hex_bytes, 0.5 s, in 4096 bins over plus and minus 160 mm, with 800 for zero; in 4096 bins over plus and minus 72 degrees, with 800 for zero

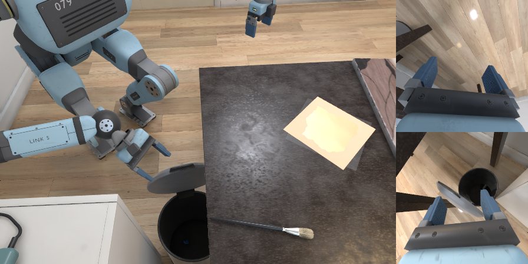R -135 633 355, 68 66 -32, -56 19 -81, 72. L 212 559 898, 0 100 0, 68 0 73, 94. Camera 1276, -2 81 59, 100 3 0

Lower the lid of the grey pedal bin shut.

2A079C70D8A9ABD81D3D1800800800800800800000
